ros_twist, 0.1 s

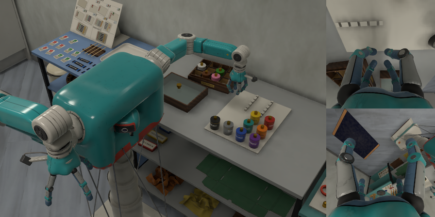R 309 -459 1306, 0 0 -100, 0 100 0, 126, tips 0 -73 123, 72 0 123, 0 72 123, -72 0 123. L 253 614 912, 0 0 -100, 68 -73 0, 28, tips 0 21 123, 21 0 124, 0 -21 123, -20 0 123. Base. Camera 916 -809 2109, -48 59 -65, 80 60 -3

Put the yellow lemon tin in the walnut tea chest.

right_twist: {linear: {x: 0.000, y: 0.000, z: 0.000}, angular: {x: 0.00, y: 0.00, z: 0.00}}
right_gripper: {position: 0.126}
right_thumb: {thumb_x: 0.000, thumb_y: 0.000, thumb_z: 0.000}
right_index: {index_x: 0.000, index_y: 0.000, index_z: 0.000}
right_middle: {middle_x: 0.000, middle_y: 0.000, middle_z: 0.000}
right_ring: {ring_x: 0.000, ring_y: 0.000, ring_z: 0.000}
left_twist: {linear: {x: 0.223, y: -0.088, z: 0.005}, angular: {x: -0.04, y: 0.00, z: 0.07}}
left_gripper: {position: 0.028}
left_thumb: {thumb_x: 0.000, thumb_y: 0.000, thumb_z: 0.000}
left_index: {index_x: 0.000, index_y: 0.000, index_z: 0.000}
left_middle: {middle_x: 0.000, middle_y: 0.000, middle_z: 0.000}
left_ring: {ring_x: 0.000, ring_y: 0.000, ring_z: 0.000}
cmd_vel: {linear: {x: 0.000, y: 0.000}, angular: {z: 0.00}}
